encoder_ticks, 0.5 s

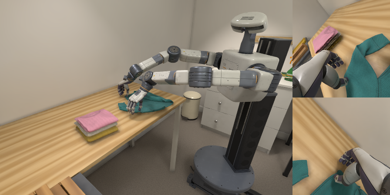R joints 97 16 -123 48 -101 59 -103, 779 -230 811, 0 0 -100, 82 -57 0, 42, tips 15 18 124, 21 76 126, 4 76 125, -13 76 122, -28 78 109. L joints 96 5 -111 64 66 -71 91, 700 20 811, 0 0 -100, -92 -40 0, 44, tips 15 -17 124, 21 -76 125, 4 -76 125, -12 -77 122, -28 -79 109. Torso joints 561. Base. Camera 718 918 1315, -9 -90 -42, -100 9 1
3155,2228,648,2595,898,2717,881,42,15,18,124,21,76,126,4,76,125,-13,76,122,-28,78,109,3135,2108,787,2776,2797,1238,3084,44,15,-17,124,21,-76,125,4,-76,125,-12,-77,122,-28,-79,109,561,0,0,2048

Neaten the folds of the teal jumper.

3130,2220,645,2576,891,2700,884,42,15,18,124,21,76,126,4,76,125,-13,76,122,-28,78,109,3111,2103,782,2765,2780,1251,3093,44,15,-18,124,21,-76,125,4,-76,125,-12,-77,122,-28,-79,109,561,0,0,2048
